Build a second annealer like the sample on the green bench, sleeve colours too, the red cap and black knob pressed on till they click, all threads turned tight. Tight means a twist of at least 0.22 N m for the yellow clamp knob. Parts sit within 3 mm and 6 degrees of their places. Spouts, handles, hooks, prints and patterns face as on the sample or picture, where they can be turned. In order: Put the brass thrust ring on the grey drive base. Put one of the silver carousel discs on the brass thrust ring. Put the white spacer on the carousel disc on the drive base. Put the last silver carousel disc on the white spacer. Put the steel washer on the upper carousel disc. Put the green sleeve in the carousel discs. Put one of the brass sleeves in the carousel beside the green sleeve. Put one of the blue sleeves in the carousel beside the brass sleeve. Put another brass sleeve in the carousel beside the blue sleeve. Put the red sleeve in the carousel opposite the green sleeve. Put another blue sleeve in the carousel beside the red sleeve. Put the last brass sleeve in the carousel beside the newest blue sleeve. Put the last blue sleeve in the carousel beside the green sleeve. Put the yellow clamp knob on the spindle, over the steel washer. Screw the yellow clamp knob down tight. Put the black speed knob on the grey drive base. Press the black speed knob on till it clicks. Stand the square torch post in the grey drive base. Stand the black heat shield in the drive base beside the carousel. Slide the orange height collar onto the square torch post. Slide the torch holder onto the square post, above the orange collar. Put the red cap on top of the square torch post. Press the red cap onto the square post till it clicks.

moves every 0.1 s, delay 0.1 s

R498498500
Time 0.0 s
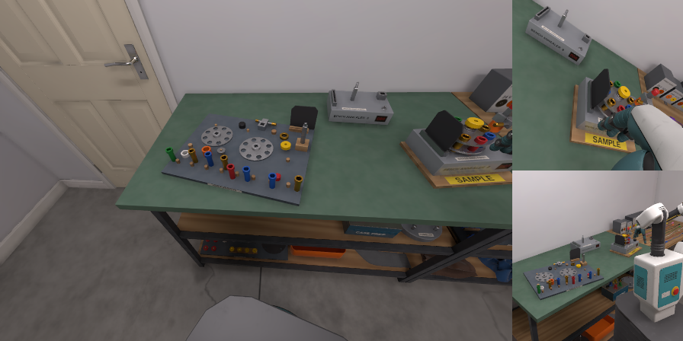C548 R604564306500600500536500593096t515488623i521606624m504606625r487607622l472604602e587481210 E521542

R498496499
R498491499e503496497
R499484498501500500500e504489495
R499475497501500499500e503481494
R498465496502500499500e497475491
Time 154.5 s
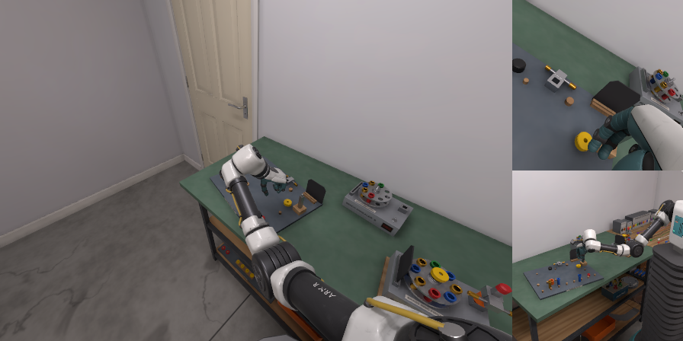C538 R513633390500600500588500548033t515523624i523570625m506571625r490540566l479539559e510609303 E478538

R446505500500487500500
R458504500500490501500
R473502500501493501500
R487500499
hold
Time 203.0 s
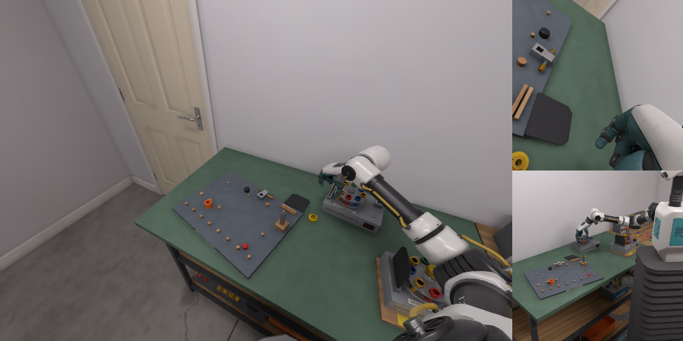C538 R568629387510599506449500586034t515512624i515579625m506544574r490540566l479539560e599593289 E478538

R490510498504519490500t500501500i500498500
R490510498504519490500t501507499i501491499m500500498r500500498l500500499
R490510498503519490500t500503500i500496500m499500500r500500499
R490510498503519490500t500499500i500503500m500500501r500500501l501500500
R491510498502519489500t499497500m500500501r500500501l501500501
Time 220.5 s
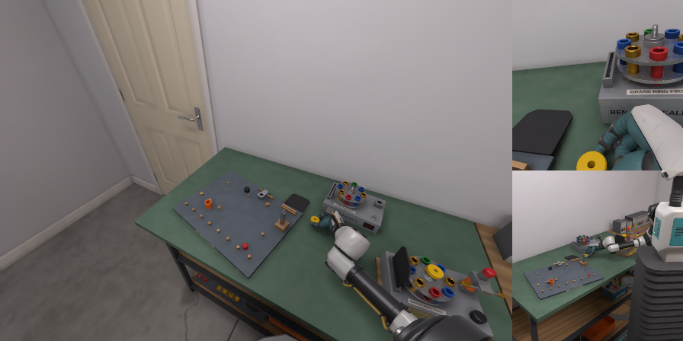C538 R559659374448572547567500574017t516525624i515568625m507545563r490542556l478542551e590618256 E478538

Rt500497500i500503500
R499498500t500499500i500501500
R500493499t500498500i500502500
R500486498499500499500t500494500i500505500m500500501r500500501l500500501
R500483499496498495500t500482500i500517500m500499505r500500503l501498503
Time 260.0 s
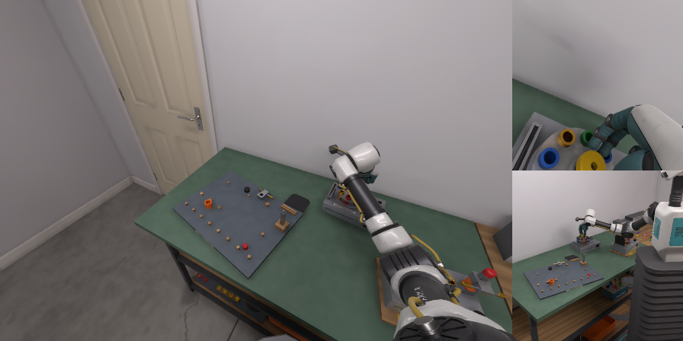C538 R596631394501600499564500577040t515519624i524574625m506574625r490539565l479539559e585604296 E478538

R499497499501447502500
R499497500501452501500
R500497500501457501500
R500497500500459501500
R501497500500459501500
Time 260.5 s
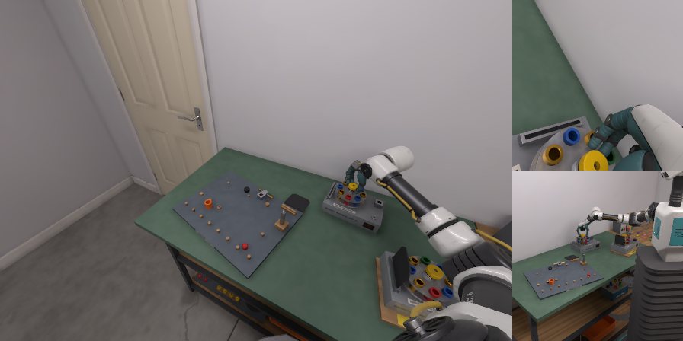C538 R595631394501600499493501600040t515519624i524574625m506574625r490540566l479539560e602588290 E478538

R500498500500460501500t500505500i500496500m500495500
R499498500501463500500
R498498499501465500500t500505500i500496500m500495500
R498498498500468500500t500504500i500496500m500495500
R498498498500478500500t500504500i500496500m500498500
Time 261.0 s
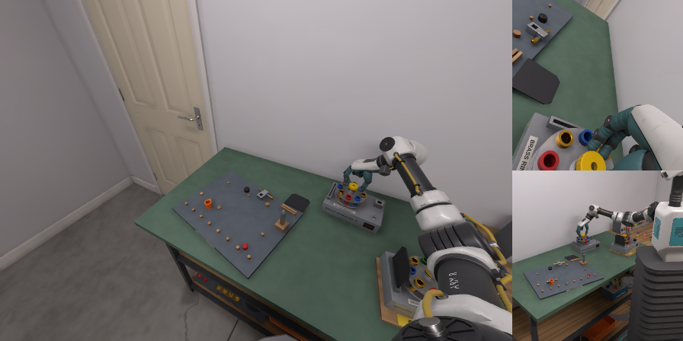C538 R596630394500600500431500573032t515523624i524570625m506569625r490540566l479539560e593587301 E478538

R497498497500491500500t500502500i500499500
R499499497500505499500t501511497i499497499m500496498r500500498l500501498
R500499497500516499500t501520494i499493498m500493497r500500497l501500497
R500499497500527499500t502518495l501500497
R500498498500535500500t501513497i499495499m500494498r500500497l501501497
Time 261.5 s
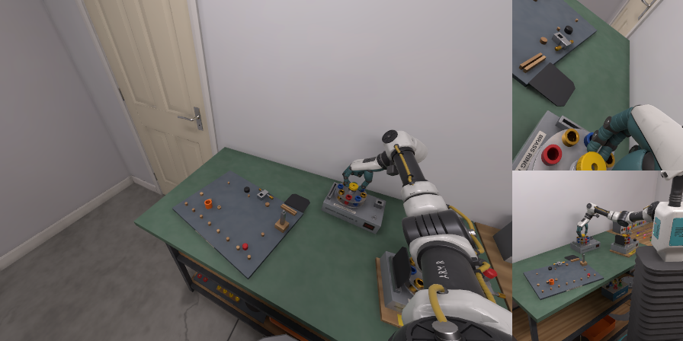C538 R596631394500600499424500565027t515526624i524568625m506568625r490540564l479539558e590586305 E478538

R499498498500539500500r500500497l501500497
R499498498500541500500t502514496i499493498m499492497l500500498
R498498498501541500500t502517496i499492498m499491497r500500497l500500498
R498498498501542500500t502515496l500500498
R499498499500545500500t503517495i499492498r500501497l500501498
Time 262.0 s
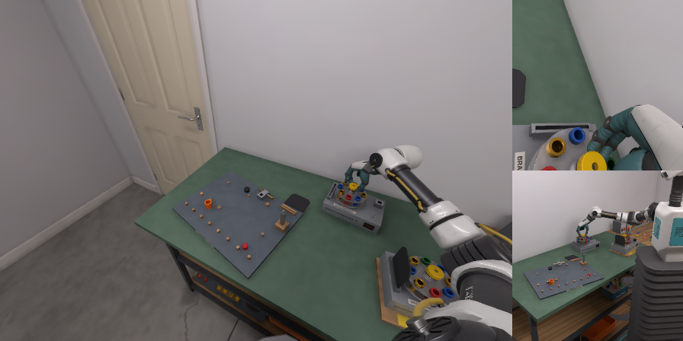C538 R596631394500600499474501597027t514526624i524568625m506568625r491540560l479539554e602587290 E478538

R499498499500548500500t503518495i499491498m500490497
R499498499500553500500l500501499
R499498499500556500500r499501499l500501499
R499498499499559500500
R499498499499559500500
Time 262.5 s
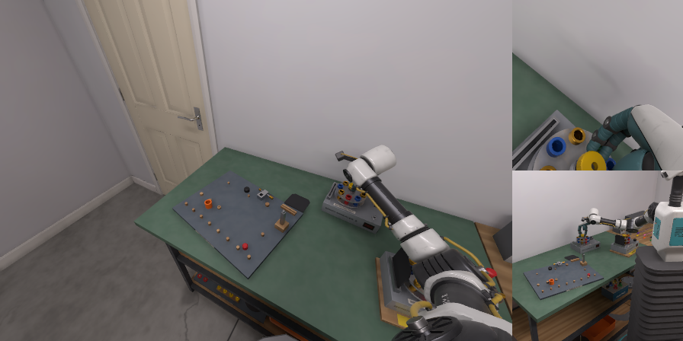C538 R596631394499600501551500586027t515526624i524568625m506568625r490541557l479541552e590601293 E478538

R499498499499559499500r500502499l500501499
R499498499498558499500
R499498498498553499500
R499498498499545500500
R499498498499539500500
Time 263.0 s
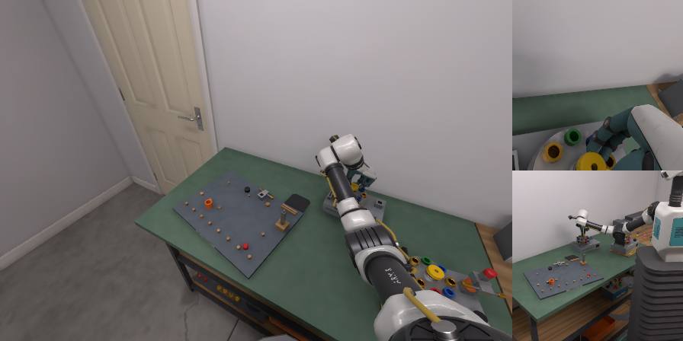C538 R597631394499600500599500512027t515525624i524567625m506567625r490543556l478542551e563602312 E478538

R499498498499527500500t502518495i499494498m500493497
Rt502520494i498493498m500492497
R499498498500503500500t501515496i499495499m500494498
Rt501513497i499495499m500494498
Rt502514497
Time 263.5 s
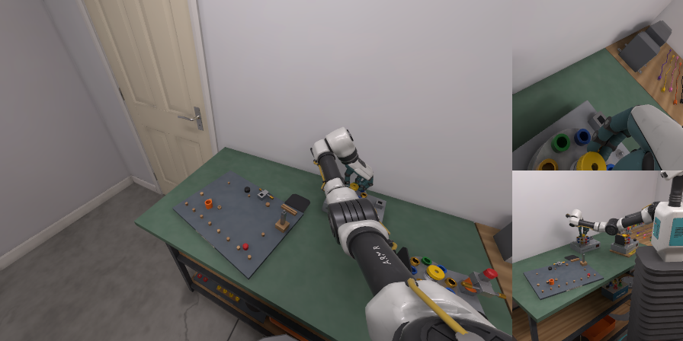C538 R596631394499600500597500474027t515526624i524568625m506567625r490543556l478542550e554591321 E478538

Rt501509498i499496499m500496499
R499498498500499500500t500502500i500499500m500499500
Rt500498500i500502500m500502500
R499498498500499500500t500496500i500504500m500504500
R499498498500497500500t500495500i500506500m500506500r500499501l500499501
R499498498500490500500r500499502l501497503
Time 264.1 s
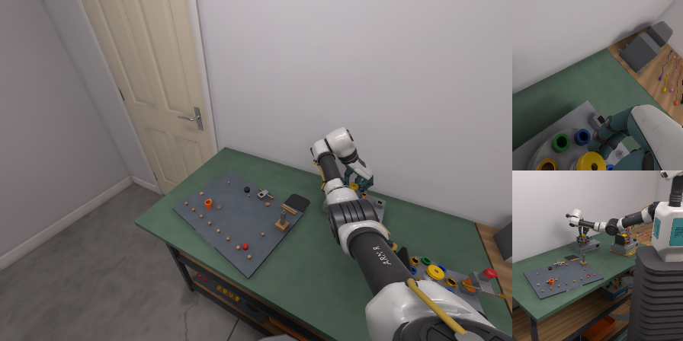C538 R596631394499600500597500475034t515522624i524571625m506571625r490543556l478542551e554591321 E478538

R499498498500480500500r500498506l500499504
R500498498501467500500r500499504l501498504
R500498498501457500500r500499507l501499506
R500497498501450500500r500499505
R499497498500445500500r500499503l500500503
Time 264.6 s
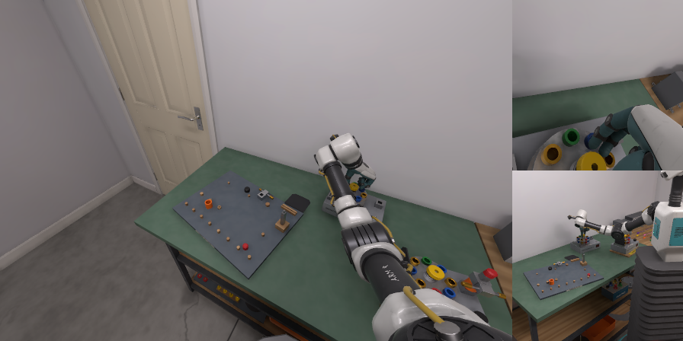C538 R597631394500600500599500513040t515519624i524574625m506574625r490541562l479539556e563602312 E478538

R499498498500443500500r500500502
R499498499500442500500
R499498499501442501500
R499497499501443501500
R499497499500447501500
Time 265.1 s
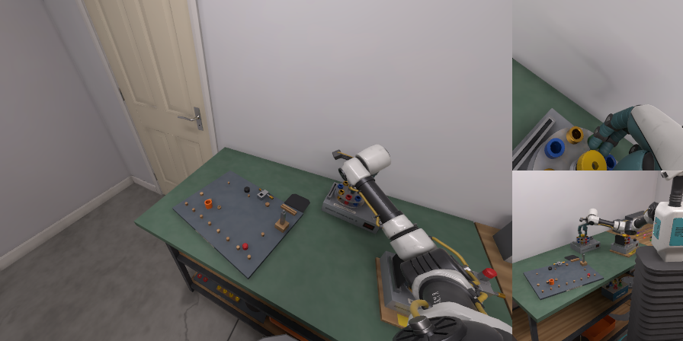C538 R596631394501600499550500586040t515519624i524574625m506574625r490540566l479539559e589601294 E478538

R499496500500452501500
R500497500501457502500
R501497500501458502500
R501498500500459501500
R501497500500461500500t500505500i500495500m500495500
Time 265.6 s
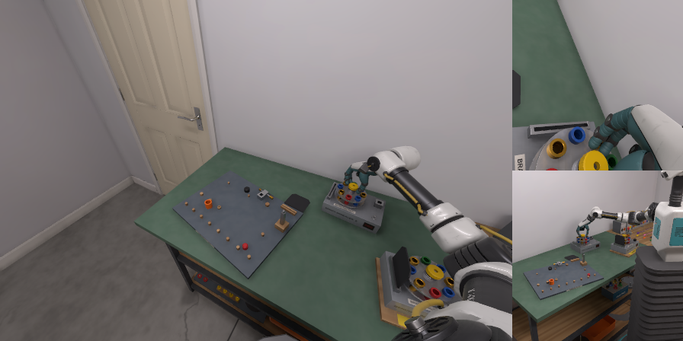C538 R596631394500600499468501595040t515519624i524574625m506574625r490541566l479539559e602587290 E478538

R499498500500463500500
R499498499501465500500t500505500i500495500m500495500
R498498499501468500500t500504500i500498500m500495500
R498498498500477500500t500504500i500501500m500499500
R497498497500489500500t500503499i500497499m500498499
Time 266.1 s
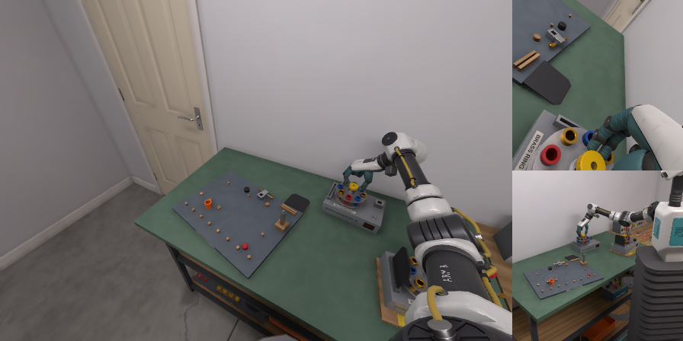C538 R596631394500600500422500563030t515524625i524570625m506568626r490541566l479539559e591586304 E478538

R499498497500503500500t501512497i499494499m500495498r500500497l500500498
R500498497500514499500t502520494i499490498m500491497l501500497
R500498498500526499500t502521494i499491498m500491497r500500497
R499498498500535499500t502521494i499490497m499489496r500500497l501501497
R499498498500539500500t502517495i499492498m499491497r500500497
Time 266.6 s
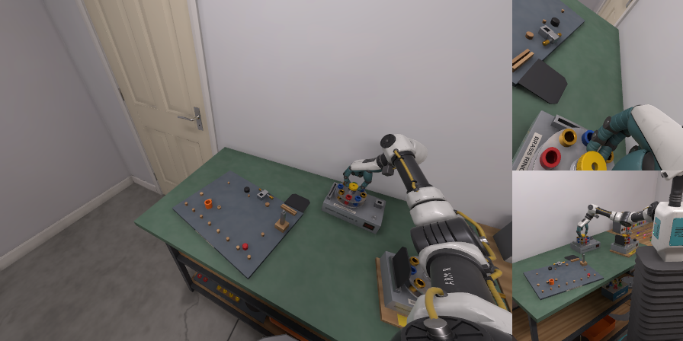C538 R596631394500600499433501575027t515526624i524567625m507568625r490540563l479539556e592587303 E478538

R499498498500540500500t502515496m499492497r500500497l500500498
R499498498501541501500t503517495m500491497r500500497l500500498
R498498498501543500500t502516496l500500498
R498498498500545500500t503518495i498491498r500501497l500501498
R498498499500548500500t503520494i498490497m500489496
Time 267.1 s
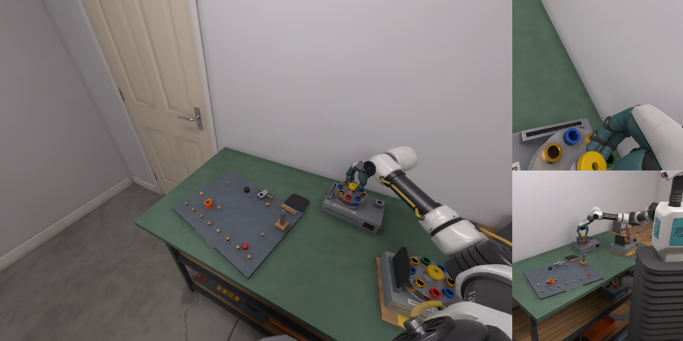C538 R596631394500600500493500600027t515526624i524568625m506568625r491540559l479540553e602587289 E478538

R499498499500552500500l500501499
R499498499500556500500r499501499l500501499
R499498499499558500500
R499498499499560500500
R499498499499559500500r500501499
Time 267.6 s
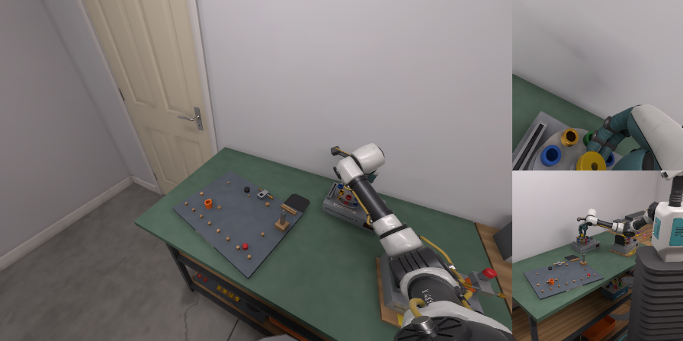C538 R596631394499600500572500570026t516526624i524567625m507567625r490542557l478541551e585604296 E478538

R499498498499558499500
R499497498499552499500
R499497498499546499500
R499497498499540500500t501516496i499493499m499493498
R499497498500527500500t501507498i500497499m500497499
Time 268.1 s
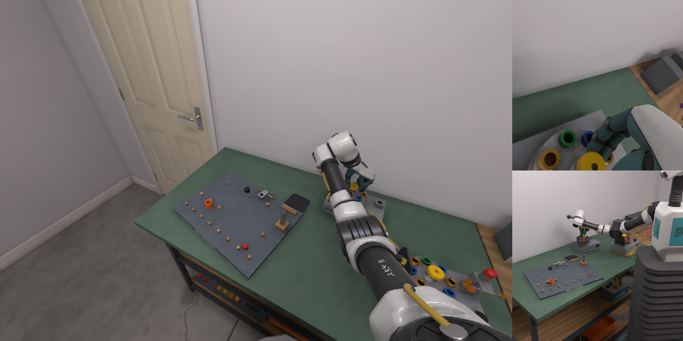C538 R597631394500600500600500492027t515526624i524567625m507567625r490543556l478541551e560599315 E478538

Rt500499500i500501500m500501500
Rt500497500i500502500m500502500
Rt501496500i500505500m500504500
R499498498500494500500t501495500i500506500m500506500r500498502l500499502
R499498498500487500500t500497500i500504500r500498506l501498505
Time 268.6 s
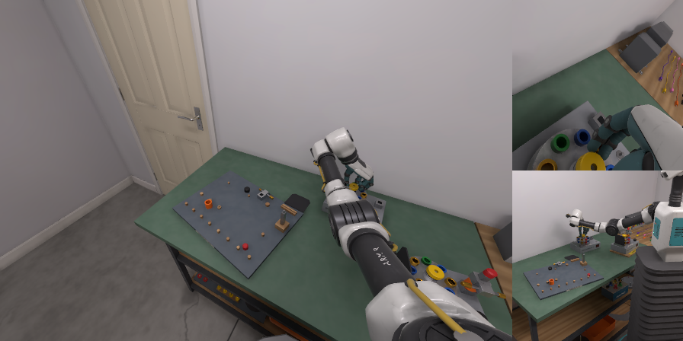C538 R596631394500600500597500475034t515522624i524571625m507571625r490543556l478541551e555592321 E478538

R499499498500475500500r500500505l500499504
R500498498500463500500r500500503
R500498498500453500500r500500502l500500502
R500497498500447500500r500500502
R499498498500444500500r500500502
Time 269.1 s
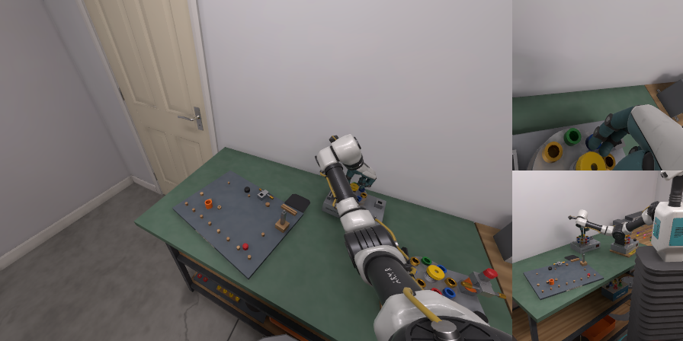C538 R597631394500600500596500528040t515519624i524574625m507575625r490541562l478540556e564603310 E478538

R499498499500442500500r500500502l500500502
R499498499500442501500r500500502
R499497499501442501500r500500502
R499497499501445502500l501500501
R499497499501449501500r500499501
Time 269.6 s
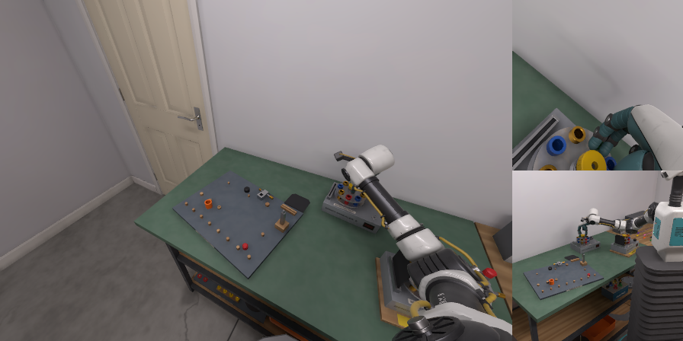C538 R596631394501600499535500594040t515519624i524574625m507575625r490541565l478540558e592600293 E478538

R499497500500455501500
R500498500500457501500
R501498500500458501500
R501497500501459501500t500503500i500498500m500496500
R500497500501461501500t500505500i500496500m500495500
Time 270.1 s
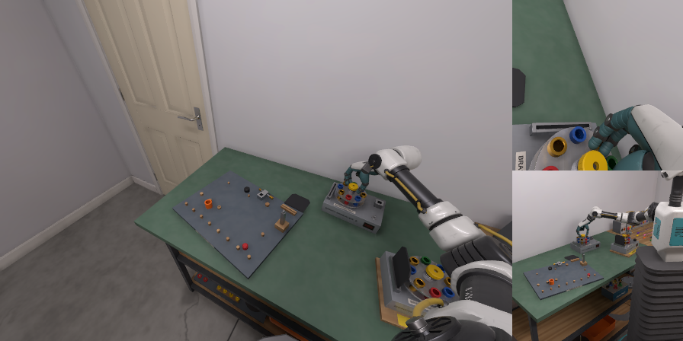C538 R596631394500600499463501593040t515519624i524574625m507575625r490540566l479540559e601587291 E478538

R499498499500464501500m500495500
R498499499500466500500t500504500i500496500m500495500
R497498498500471500500t500504500i500496500m500495500
R497498498500482500500i500501500m500501500
R498498497500495499500t500505499i499499500m500498499
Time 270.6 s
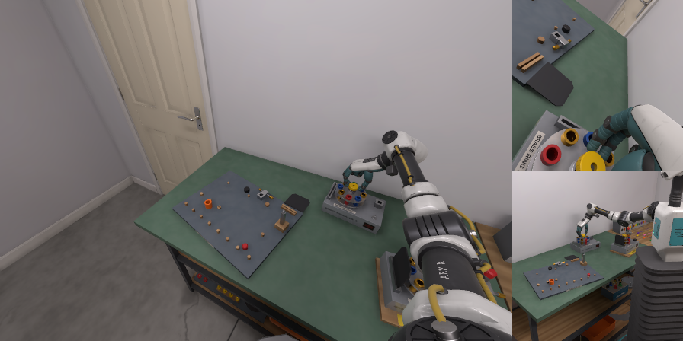C538 R596631394499600499420500561030t516524625i524569625m506568626r490540566l479540559e589585306 E478538

R500498497501508499500t500513497i499496499m500495498r500500497l500500498
R500499497501519499500t501520494i499491498m499490497
R500498498500529499500r500500497l501500497
R499498498500536500500t501513497i499495499m500492498r500500497
R499498498500540500500r500500497l501501498
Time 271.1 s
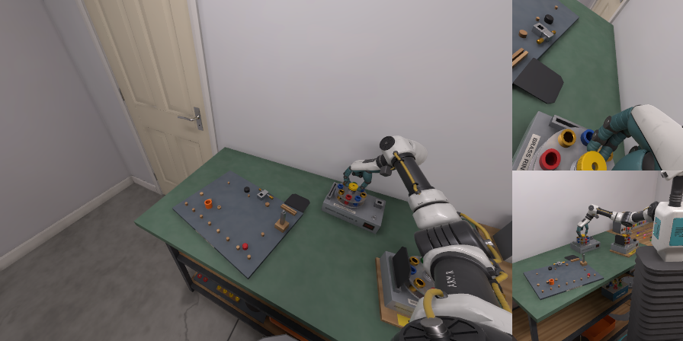C538 R596631394500600500432500574027t515526624i524568625m506568625r490540563l479540557e594587301 E478538

R498498498500541500500r500500497l500500498
R498498498500542500500t502513497i499494499m499491497r500500497l500500498
R498498499500543500500t502516496i499493498m499490496l500500498
R499498499500546500500t503518495i499492498m499489496r500501498l500501498
R499498499500549500500t503519495i499491498r500501498l500501498
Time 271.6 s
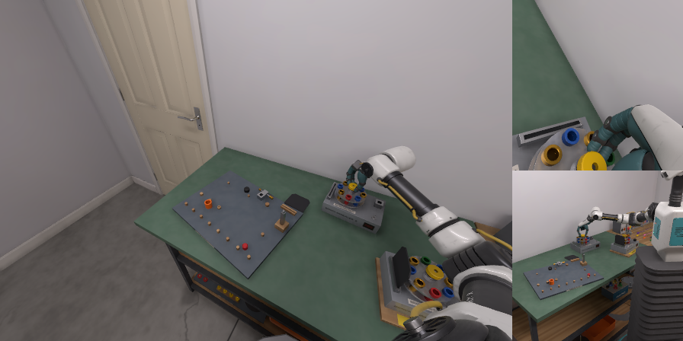C538 R596631394500600500499500600027t515526624i523568625m506568625r491540559l479540553e602588289 E478538

R499498499500554500500
R499498499500557500500r499501499l500501499
R500498499499560499500
R499498499499559499500
R499498498499559499500r500502499
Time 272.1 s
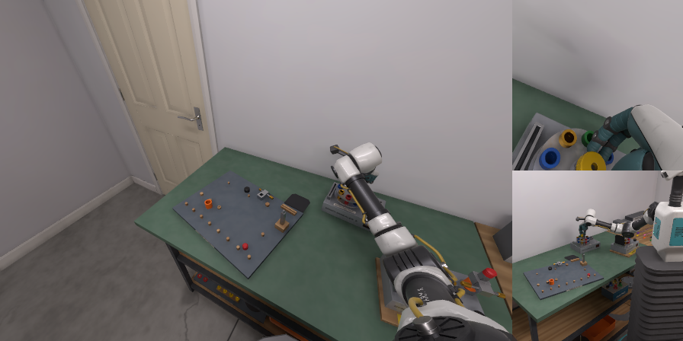C538 R596631394499600501570500571027t516526624i524567625m506567625r490541557l478542551e583604297 E478538

R499498498499557500500
R499498498499551500500
R499498498499544499500t501517495i499494498m500492497
R499498498499536499500t502520494i499493498m500490496
R499498497499522500500t503520494
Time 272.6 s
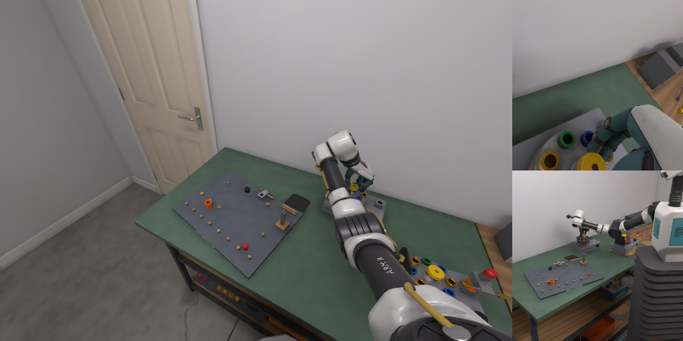C538 R597631394500600500599500487027t514525624i524567625m506567625r490543556l478542551e559598316 E478538

R499498497500510500500
R499498497500502500500
hold
Rt504519494m500490496
Rt502509498i499497499m500495498
R499498497500499500500t500499500i500501500m499500500
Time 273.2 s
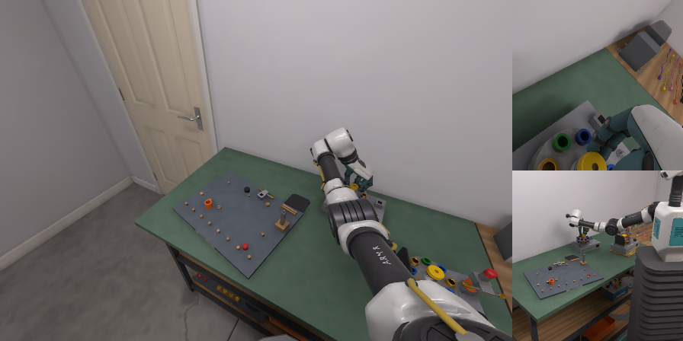C538 R596631394500600500597500474027t514526624i524567625m507568625r490543556l478542551e554591321 E478538

R499498497500498500500t500498500i500502500m500502500
Rt500496500i500504500m500504500
R499497498500495500500t500495500i500506500m500506500r500499502l500499502
R499497498500489500500r500497504l501498503
R500498499500476500500i500502500m500502500r500498506l501497504
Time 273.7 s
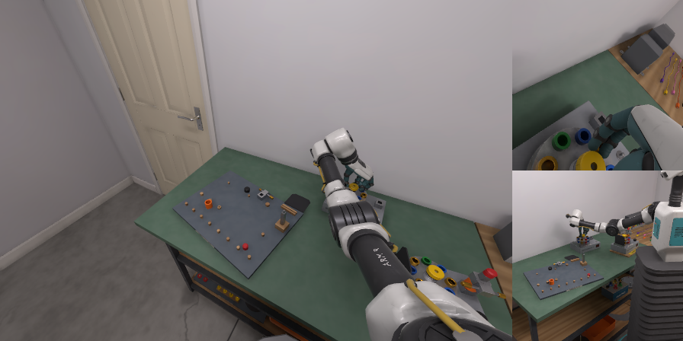C538 R596631394500600500597500477036t514522624i524572625m506572625r490543556l478542552e555593320 E478538

R500499498501463500500t501499500r500499504l500499505
R500498498501453500500
R500497498501446500500r500500502l500500503
R500497499500443500500r500500502
R499498499500442500500r500500502
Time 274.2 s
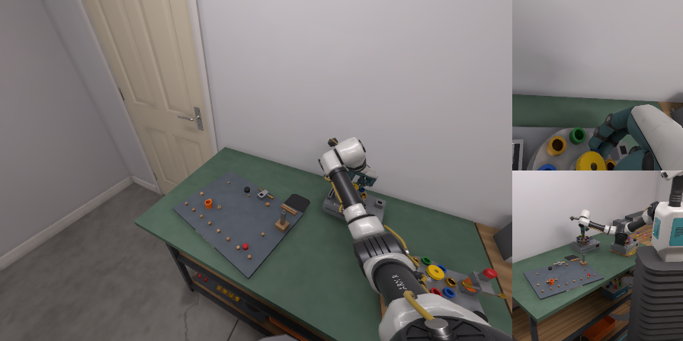C538 R597631394500600500590500544040t515519624i524574625m506574625r490540563l478539558e569605306 E478538

R499498499500441501500r500500502l501500501
R498498499500440501500r500500502
R499497499500442501500
R499497499501448501500
R500496500501454502500
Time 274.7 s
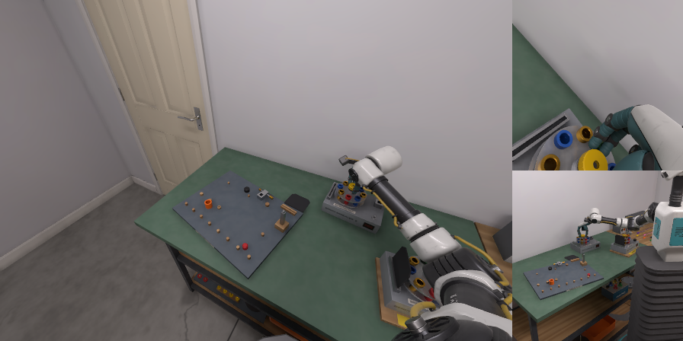C538 R596631394501600499515501599040t515519624i524574625m506574625r490540566l479539559e596596291 E478538

R500497500501458502500
R501497501500459501500
R501498500500459500500
R499498500501462501500t500505500i500496500m500495500
R498498499501466501500
